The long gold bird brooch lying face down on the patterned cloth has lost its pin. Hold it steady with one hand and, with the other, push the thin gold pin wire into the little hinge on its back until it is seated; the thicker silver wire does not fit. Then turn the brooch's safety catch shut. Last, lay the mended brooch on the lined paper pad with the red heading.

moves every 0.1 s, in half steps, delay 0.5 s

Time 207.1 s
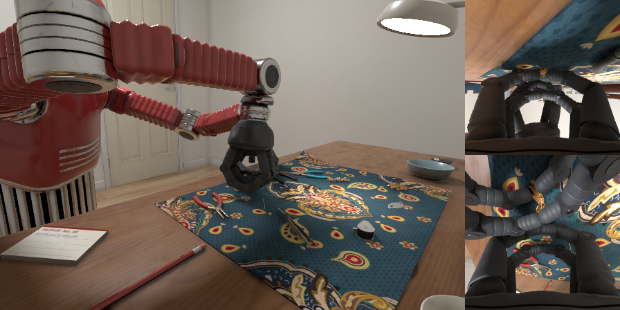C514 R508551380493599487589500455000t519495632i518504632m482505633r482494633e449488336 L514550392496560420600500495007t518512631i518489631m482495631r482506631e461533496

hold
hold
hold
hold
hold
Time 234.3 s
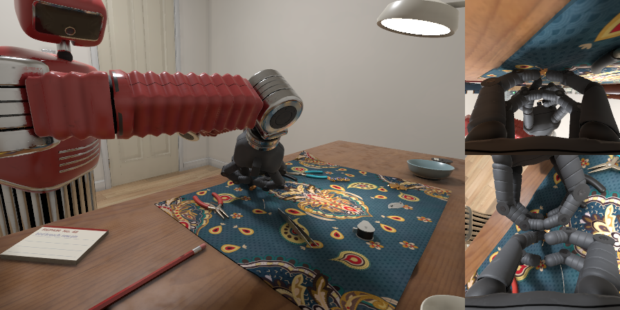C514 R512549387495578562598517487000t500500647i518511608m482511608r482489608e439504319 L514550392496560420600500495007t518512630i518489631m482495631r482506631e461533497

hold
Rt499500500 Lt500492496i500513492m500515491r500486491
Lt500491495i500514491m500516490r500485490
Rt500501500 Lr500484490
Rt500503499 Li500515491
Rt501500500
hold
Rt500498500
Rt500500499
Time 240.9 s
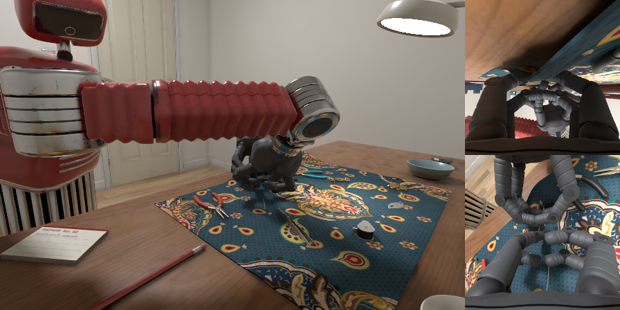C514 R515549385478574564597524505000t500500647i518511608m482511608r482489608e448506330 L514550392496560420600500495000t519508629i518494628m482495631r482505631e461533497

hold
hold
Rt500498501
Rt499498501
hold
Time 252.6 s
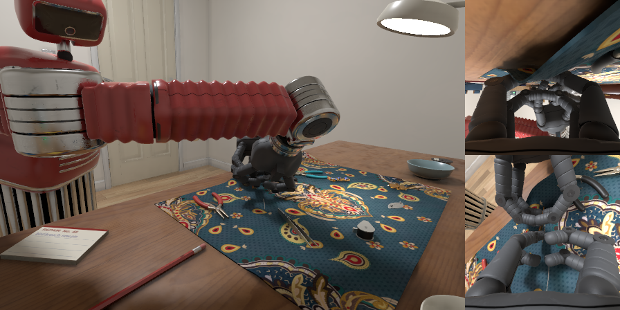C514 R515549385478574564597524505000t500500647i518511608m482511608r482489608e448506330 L514550392496560420600500495000t519508629i518494628m482495631r482505631e461533497

Rt500498501
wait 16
Rt499498501
hold
hold
hold
hold
hold
hold
hold
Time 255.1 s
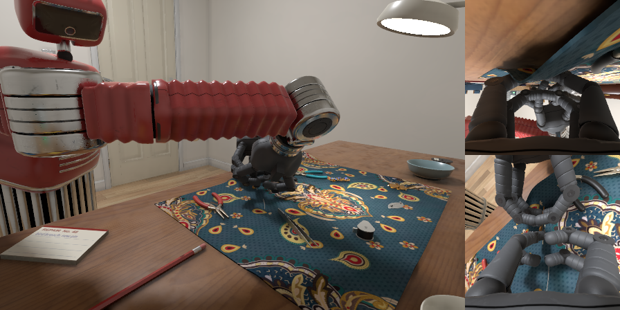C514 R515549385478574564597524505000t500500647i518511608m482511608r482489608e448506330 L514550392496560420600500495000t519508629i518494628m482495631r482505631e461533497

Rt500498500
hold
Rt500497501
Rt500497501
hold
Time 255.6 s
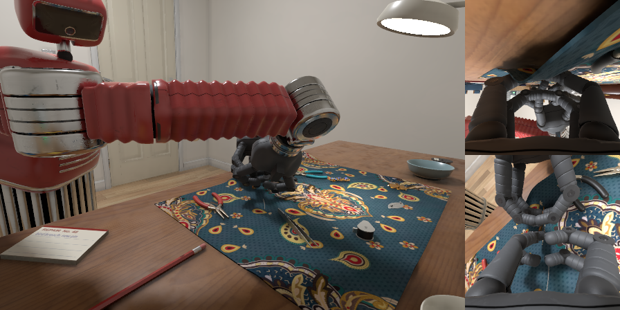C514 R515549385478574564597524505000t500501647i518511608m482511608r482489608e448506330 L514550392496560420600500495000t519508629i518494628m482495631r482505631e461533497

hold
hold
hold
hold
Rt500498502
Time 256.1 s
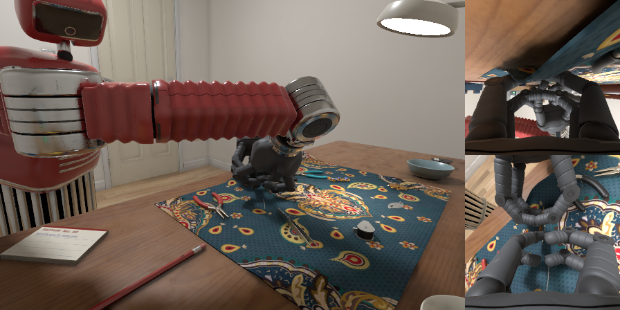C514 R515549385478574564597524505000t500500646i518511608m482511608r482489608e448506330 L514550392496560420600500495000t519508629i518494628m482495631r482505631e461533497

hold
hold
hold
hold
hold
hold
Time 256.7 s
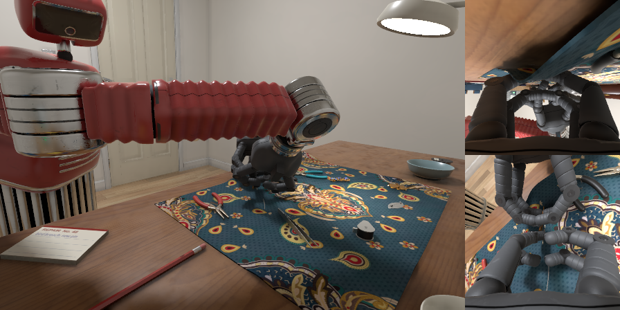C514 R515549385478574564597524505000t500500647i518511608m482511608r482489608e448506330 L514550392496560420600500495000t519508629i518494628m482495631r482505631e461533497

hold
hold
Rt500497500
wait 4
Rt500498502
hold
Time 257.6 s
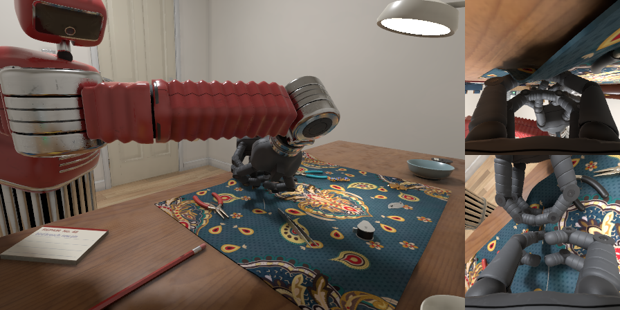C514 R515549385478574564597524505000t500500646i518511608m482511608r482489608e448506330 L514550392496560420600500495000t519508629i518494628m482495631r482505631e461533497

hold
Rt500498501
hold
hold
hold
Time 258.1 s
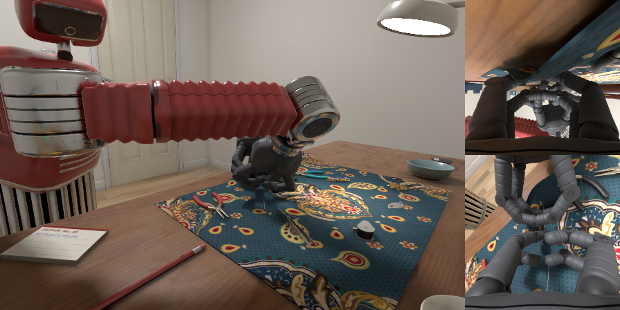C514 R515549385478574564597524505000t500500647i518511608m482511608r482489608e448506330 L514550392496560420600500495000t519508629i518494628m482495631r482505631e461533497

Rt499498501
hold
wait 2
Rt500497501
hold
hold
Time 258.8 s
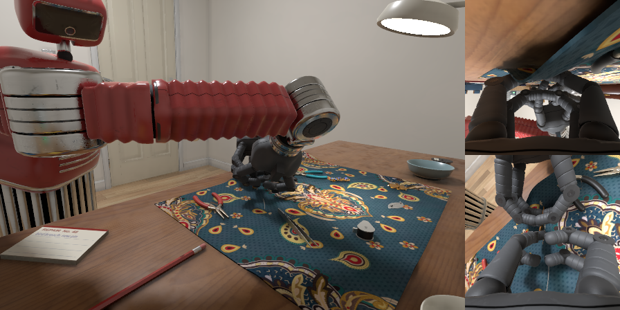C514 R515549385478574564597524505000t500501647i518511608m482511608r482489608e448506330 L514550392496560420600500495000t519508629i518494628m482495631r482505631e461533497

hold
Rt500496501
hold
hold
hold
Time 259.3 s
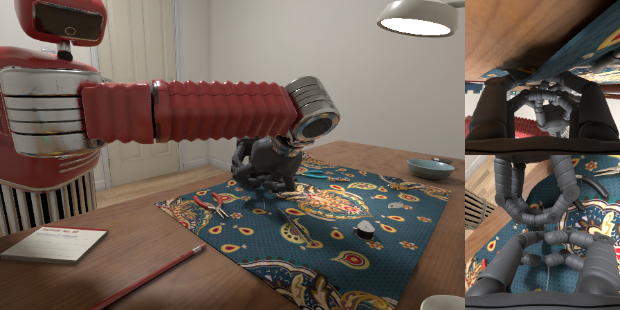C514 R515549385478574564597524505000t500501647i518511608m482511608r482489608e448506330 L514550392496560420600500495000t519508629i518494628m482495631r482505631e461533497

hold
Rt499498501
hold
hold
hold
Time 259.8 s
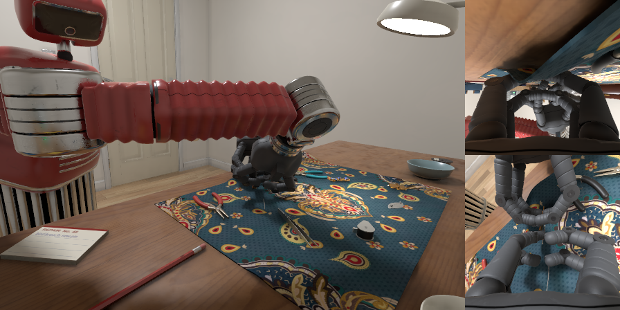C514 R515549385478574564597524505000t500499647i518511608m482511608r482489608e448506330 L514550392496560420600500495000t519508629i518494628m482495631r482505631e461533497

Rt500498501
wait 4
Rt500499501
hold
hold
hold
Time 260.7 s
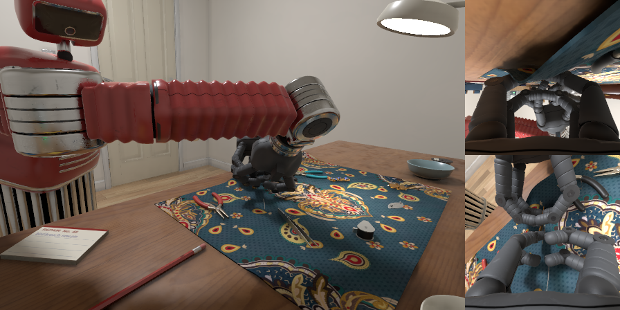C514 R515549385478574564597524505000t500500647i518511608m482511608r482489608e448506330 L514550392496560420600500495000t519508629i518494628m482495631r482505631e461533497

Rt500497501
hold
hold
hold
hold
Rt500497501
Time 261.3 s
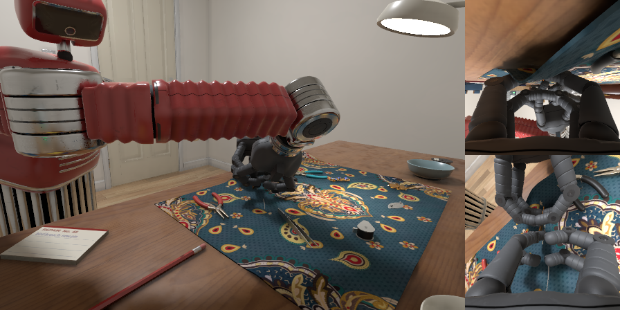C514 R515549385478574564597524505000t500501647i518511608m482511608r482489608e448506330 L514550392496560420600500495000t519508629i518494628m482495631r482505631e461533497

hold
hold
Rt499497501
hold
hold
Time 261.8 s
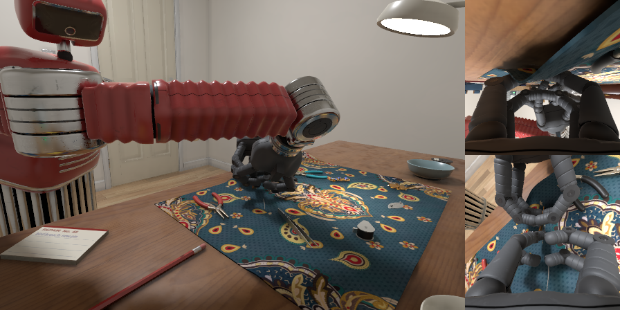C514 R515549385478574564597524505000t500501647i518511608m482511608r482489608e448506330 L514550392496560420600500495000t519508629i518494628m482495631r482505631e461533497

hold
R497498497499502499500t500498501
R494496494497504494500
R492496489496508490500
R489494486496508487500
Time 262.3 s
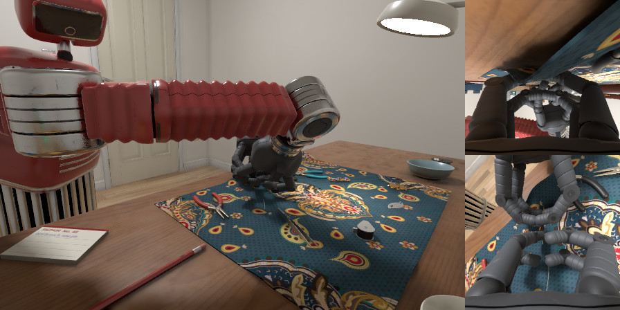C514 R515549385478574564597524505000t500500647i518511608m482511608r482489608e448506330 L514550392496560420600500495000t519508629i518494628m482495631r482505631e461533497

R487494482497510486500
R489494483497510486500t500499501e460490460
R487492484496510484500
R489492486496510484500t500502500
R490494487497508489500t500502499
R493496490499506493500
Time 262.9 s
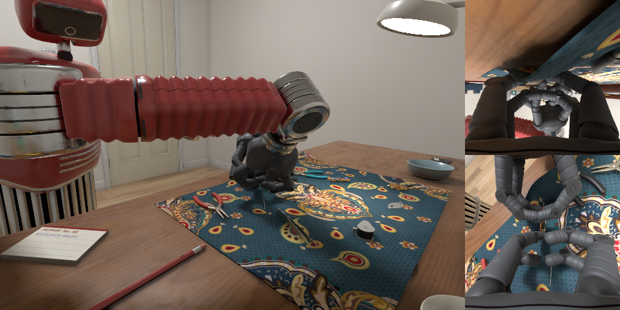C514 R514549383486577562598518500000t500499647i518511608m482511608r482489608e443505324 L514550392496560420600500495000t519508629i518494628m482495631r482505631e461533497

hold
hold
R500496500499500499500
hold
R497496500500500500500
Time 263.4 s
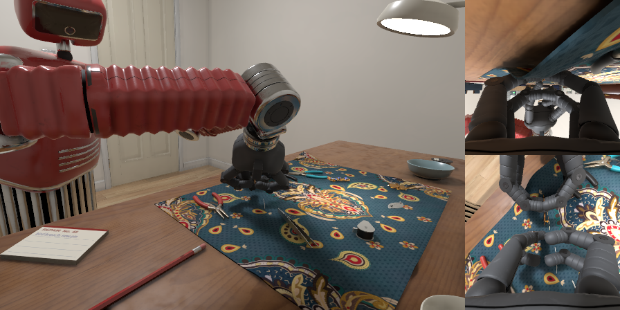C514 R512548379501580560599505491000t500500647i518511608m482511608r482489608e434503315 L514550392496560420600500495000t519508629i518494628m482495631r482505631e461533497

hold
hold
hold
hold
hold
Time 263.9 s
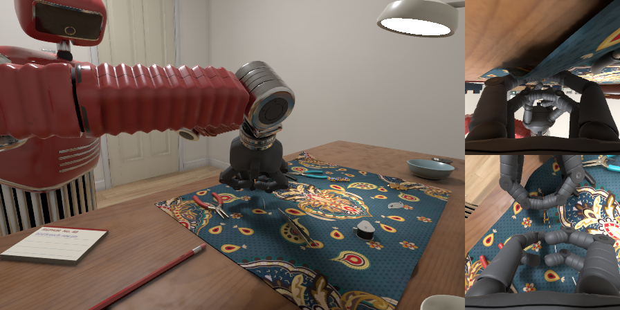C514 R512548379503580560599503490000t500500647i518511608m482511608r482489608e433503314 L514550392496560420600500495000t519508629i518494628m482495631r482505631e461533497

hold
hold
hold
hold
hold
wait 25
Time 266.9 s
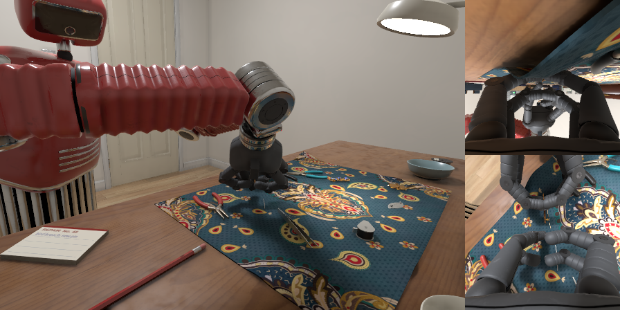C514 R512548379503580560599504490000t500500647i518511608m482511608r482489608e433503314 L514550392496560420600500495000t519508629i518494628m482495631r482505631e461533497

hold
Lt500493496
L497496500t500496497i500507496m500513491r500487492
L494496500t500503499i500498499m500501496r500499496
L493496501t500511502i500488502m500488499r500512499
L492494500t500513502i500485503m500484500r500516500
L492494500t500511502i500487502m500486501
L492494500t500505501i500493501
L492496503t500501500
L492496503
L493496501
L493496499
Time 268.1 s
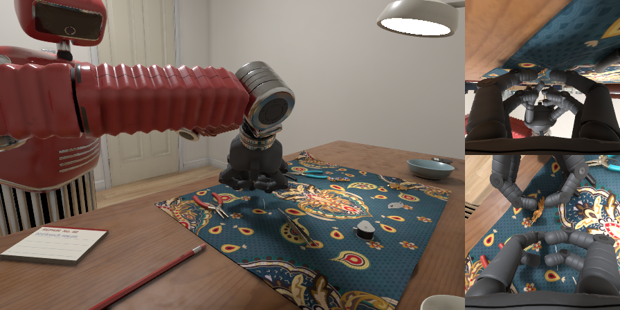C514 R512548379503580560599504490000t500500647i518511608m482511608r482489608e433503314 L513550392496560420600500495019t519519631i518483630m482484631r482516630e461533497

L492498500
L492498500
L493496501e497508500
hold
hold
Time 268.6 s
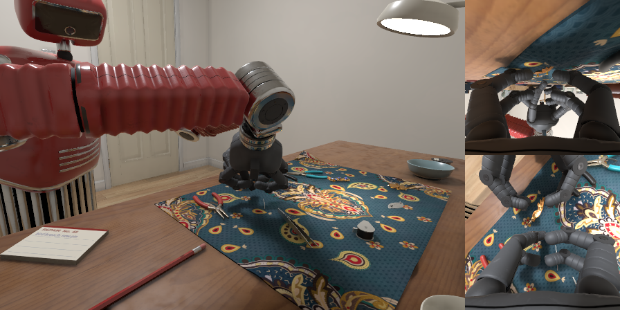C514 R512548379503580560599504490000t500500647i518511608m482511608r482489608e433503314 L511550392496560420600500495026t519521631i518479631m482479631r482521631e461534499

L497496500
hold
hold
hold
hold
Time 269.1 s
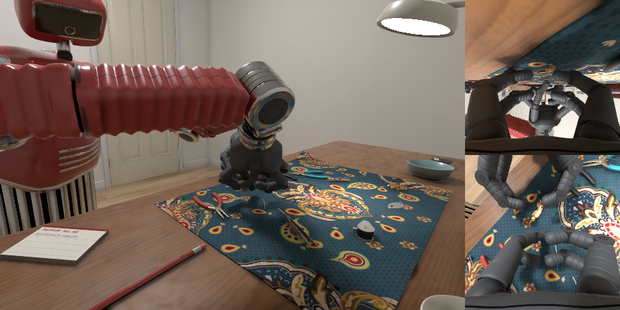C514 R512548379503580560599504490000t500500647i518511608m482511608r482489608e433503314 L510549392496560420600500495026t519521631i518479631m482479631r482521631e460535499

hold
L499494499t500503500i500497500m500497500r500503500
L499492499t500506500i500494500m500494500r500506500
R496496501501502501500 L496492501500502503500t500506500i500494500m500494500r500506500
R493496504503502503500 L494494503501506504500
R490494507506504506500 L494494503500510506500
R489492508508506506500 L492494503501512507500i500499500
R487492510508506506500 L490496504501512510500
R486492508508506506500 L490494504501512510500
R486492511508506508500 L492494503501510507500
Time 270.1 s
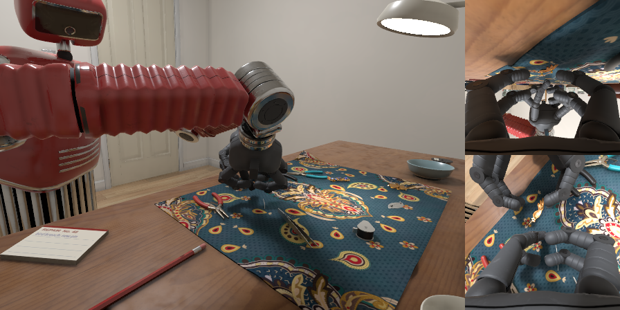C514 R511548379503579561599505489000t500500647i518511608m482511608r482489608e433503314 L509549393494560421600502493038t519527631i518473631m482473631r482527631e461535499

R487492510508506508500 L493494501500508506500
R489494508507504504500 L496498501
R492494506506504503500 L497500503500502500500
R494496503 L499500501
hold
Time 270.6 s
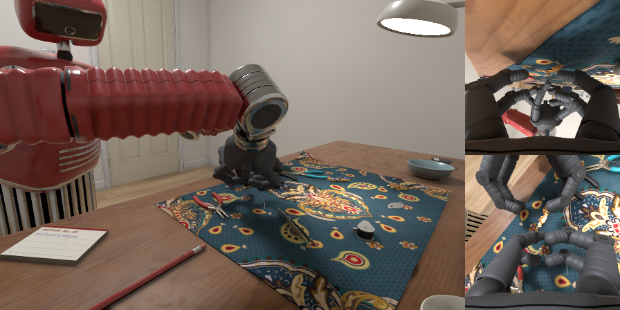C514 R508547382502575566598512484000t500500647i518511608m482511608r482489608e431504312 L507548393481560422598509483040t519528631i518472631m482472631r482528631e461532495

hold
hold
hold
hold
hold
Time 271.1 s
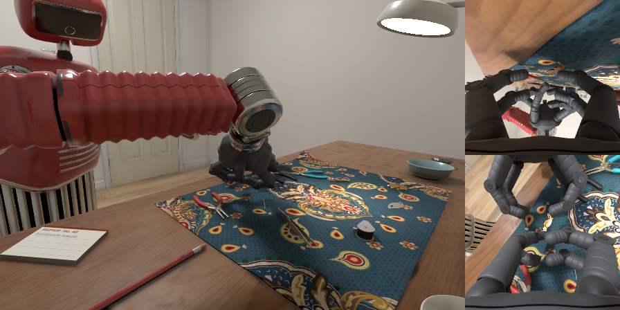C514 R507546383502572569597515482000t500500647i518511608m482511608r482489608e430505311 L507549394479560423598510481040t519528631i518472631m482472631r482528631e461532494

R499498507501500501500 L497498500
R500500514 L497500500
R503502520503502503500
R503502520501502504500 L500500500
R503502520501504504500 L499500499
R503502517501504501500 L497500500
R501502510 L497502500
R501502504500502500500
hold
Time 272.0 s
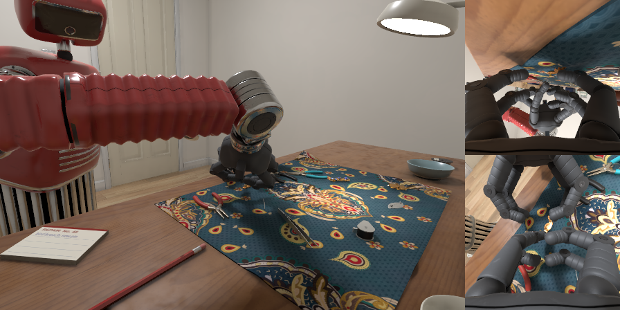C514 R507547386501571570597517481000t500500647i518511608m482511608r482489608e431506313 L506549394479560423598510481040t519528631i518472631m482472631r482528631e461532494

hold
R497498500
Lt500501501
hold
hold
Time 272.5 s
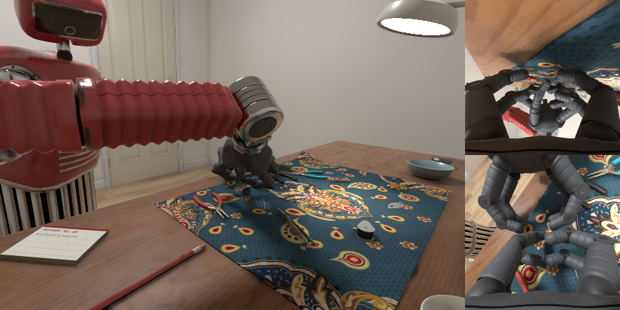C514 R508548389501571570596519479000t500500647i518511608m482511608r482489608e432506314 L506549393479560423598510481039t518527630i518472631m482472631r482528631e461532494

hold
R501498499 L499502501t500501501
hold
R501498499
R501498499
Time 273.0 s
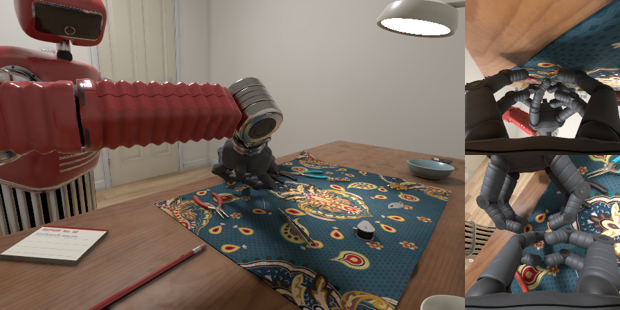C514 R508549389501571570596519479000t500500647i518511608m482511608r482489608e432506313 L506549393479560423598510481039t518528630i518472631m482472631r482528631e461532494

R503498497
hold
R501496499 Lt500502501
R501496499
hold
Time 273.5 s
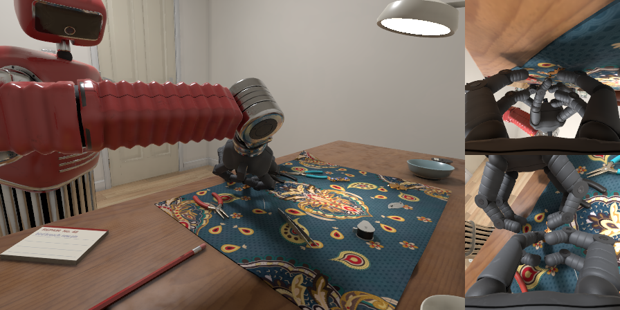C514 R508549389501571570596519479000t500500647i518511608m482511608r482489608e432507314 L506549394479560423598510481039t518528630i518472631m482472631r482528631e461532494

hold
R499498499
hold
hold
hold
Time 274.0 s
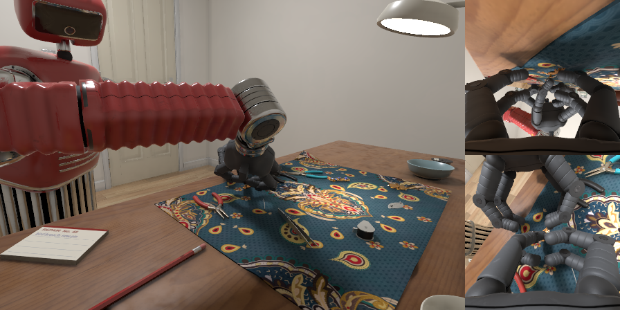C514 R509549388501571570596519479000t500500647i518511608m482511608r482489608e433507314 L506549394479560423598510481040t518528630i518472631m482472631r482528631e461532494

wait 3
R500498500
R501498499
hold
R501496499
Lt501501502
hold
hold
L499504499t500501501
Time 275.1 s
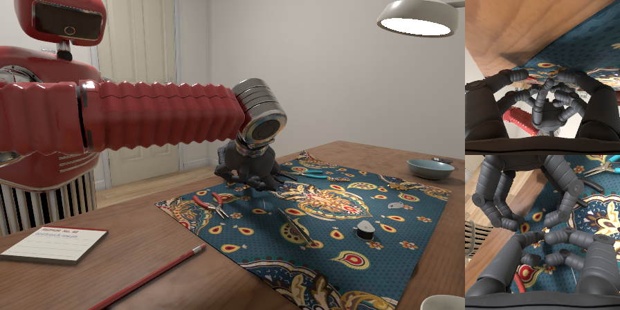C514 R509549388501571570596519479000t500500647i518511608m482511608r482489608e433507314 L506549394479560423598510481040t518528630i518472631m482472631r482528631e461532494

hold
hold
hold
hold
R500500500501500501500t501501499
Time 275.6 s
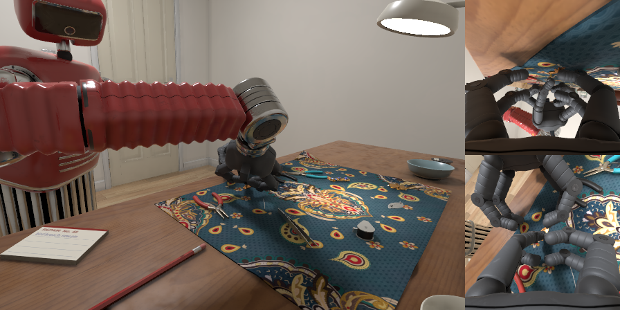C514 R510549388501571570596519479000t500500647i518511608m482511608r482489608e433507314 L506549394479560423598510481040t519528631i518472631m482472631r482528631e461532494

R501500499500500503500
R501500499501500504500
R503500497501500504500
hold
Lt499501502
Rt499500500
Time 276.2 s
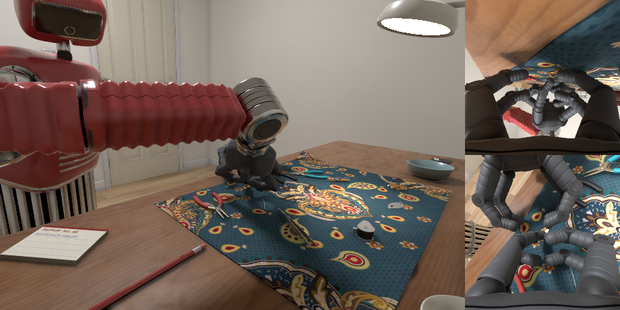C514 R510549388501571571596520479000t500500647i518511608m482511608r482489608e433507314 L507549393479560423598510481040t519528631i518472631m482472631r482528631e461532494

Rt499500501
Lt500502501
hold
hold
Rt500499500
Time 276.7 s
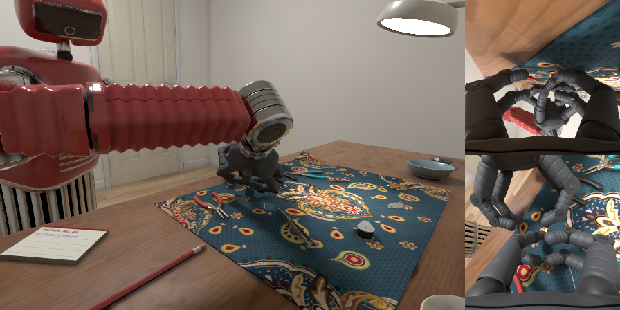C514 R510549387499570571595522479000t501500646i518511608m482511608r482489608e434507315 L507549393479560423598510481039t518528631i518472631m482472631r482528631e461532494

R497496500
R497494500
R499494501499500499500 Lt501502501
R497494503497498497500
R494494506497498497500
R493494504497500497500 L499504501
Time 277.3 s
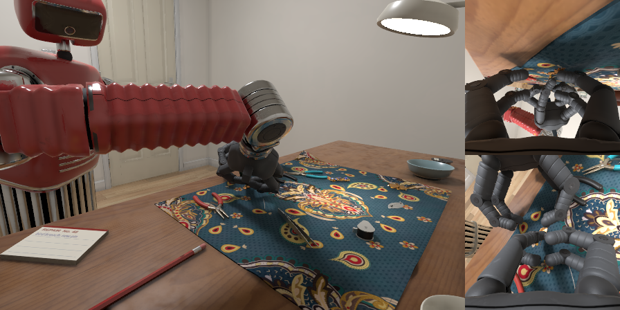C514 R510549387499570571595522479000t500501647i518511608m482511608r482489608e434507315 L506549393479560423598510481039t518528631i518472631m482472631r482528631e461532494

R493494504
R494494503499500499500
R492492500499502499500
R489488492497504497500e484486487
R482484484493506496500 L499502501
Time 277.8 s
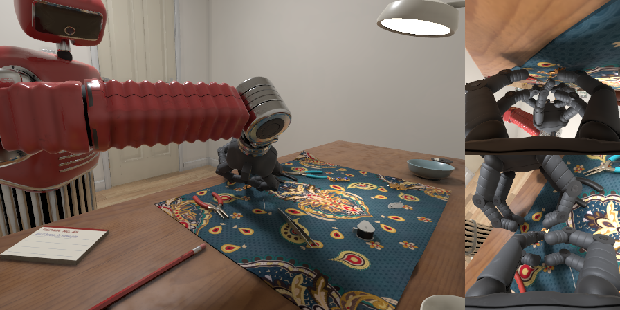C514 R509548388500572570596520480000t500500647i518511608m482511608r482489608e434506315 L506549393479560423598510481040t519528631i518472631m482472631r482528631e461532494

R477480477489508494500 L499498501
R469482469486510494500 L499494501t500501501
R463486460482514496500 L499490501
R458488455480516494500 L499484496
R458488455480516494500 L500482489500498500500t500499500
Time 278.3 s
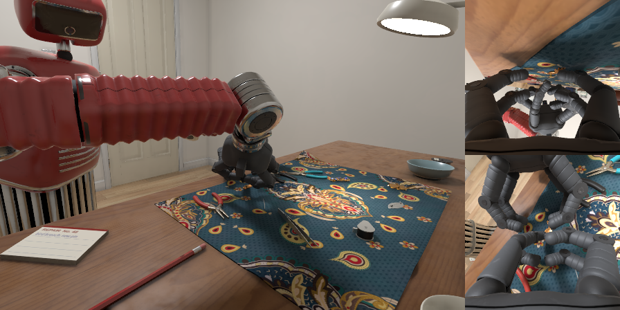C514 R507547387503573568596518477000t500500647i518511608m482511608r482489608e430504312 L506549393479560423598509481040t519528631i518472631m482472631r482528631e461532494

R463492463482514496500 L496484479500496500500
R476494476487510499500 L492490469500492500500t500499499
R487496487493504499500 L489494463500492500500
R494496494497502500500 L487498467500492500500
L487502476
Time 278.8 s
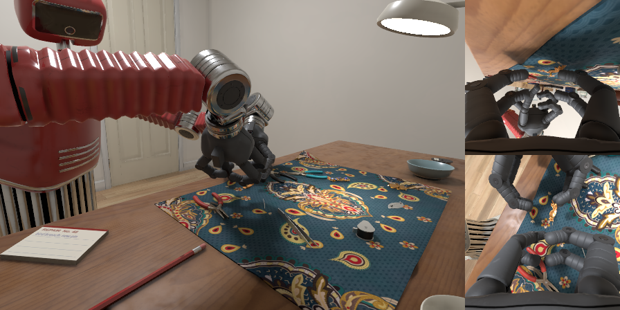C514 R499544377514582555593508464000t500500647i518511608m482511608r482489608e418500304 L507547393479560423598510481041t519529631i518472631m482472631r482528631e461530493

L487504484
L490502490
L493500496
L497498500
hold
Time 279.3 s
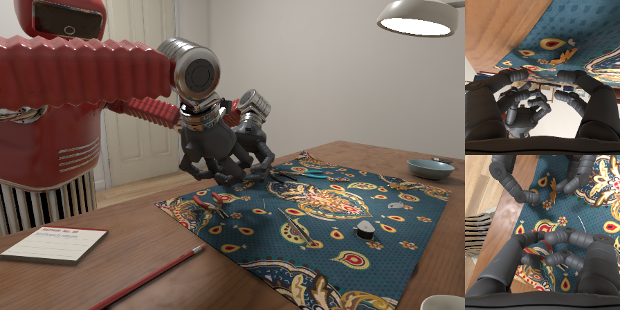C514 R495543372519586548590504458000t500500647i518511608m482511608r482489608e414499302 L505546385484560422599511487040t519528631i518472631m482472631r482528631e461531490

hold
hold
hold
hold
L499498501
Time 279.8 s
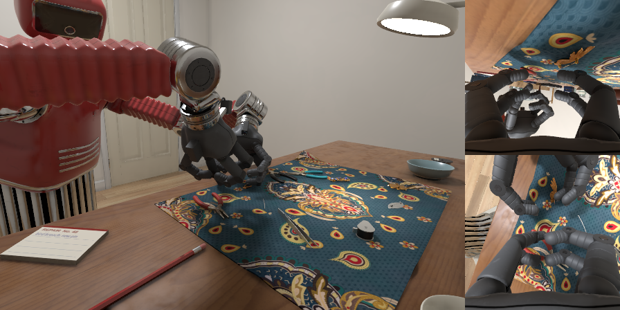C514 R495543372519586548591504458000t500500647i518511608m482511608r482489608e414499302 L503547384484560422599511487040t519528631i518472631m482472631r482528631e461531490

L499500501
L497502500
L497502500
L497502500
L499502501
hold
L499500499
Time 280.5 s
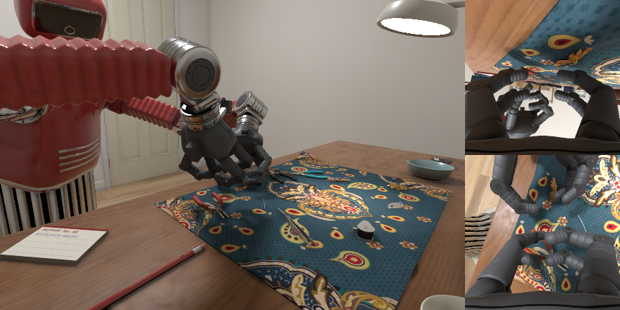C514 R495543373519586548591504458000t500500647i518511608m482511608r482489608e414499302 L503547384484560422599511487040t519528631i518472631m482472631r482528631e461531490

hold
L497498500
hold
hold
hold
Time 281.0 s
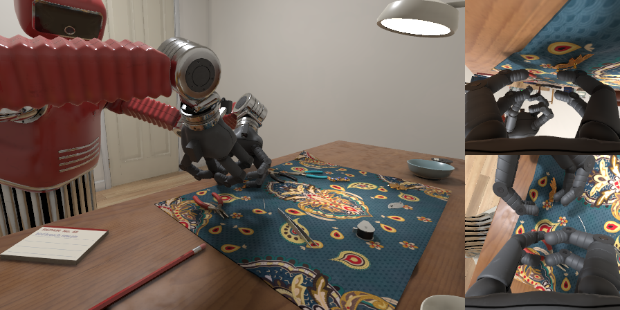C514 R495543373518586548591504458000t500500647i518511608m482511608r482489608e414499302 L503549384484560422599511487040t519528631i518472631m482472631r482528631e460532490

hold
hold
L499496499
L500492497500498500500
L499490499500496500500
L497488500500492500500
